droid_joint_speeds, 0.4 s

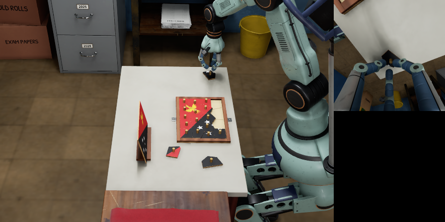R joints 51 12 113 15 47 -4, 287 -325 61, 0 0 -100, 55 -84 -1, 18, tips 0 -17 147, 15 8 147, -15 8 146. Torso joints 22. Base. Camera 486 1253 1178, -1 -75 -66, -100 0 1

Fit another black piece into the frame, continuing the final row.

[0.03, 0.07, -0.05, 0.01, 0.00, 0.13, 0.87, 0.000, 0.000, 0.000, 0.000, 0.000, 0.000, 0.000, 0.000, 0.000, 0.000, 0.000, 0.000, 0.000]
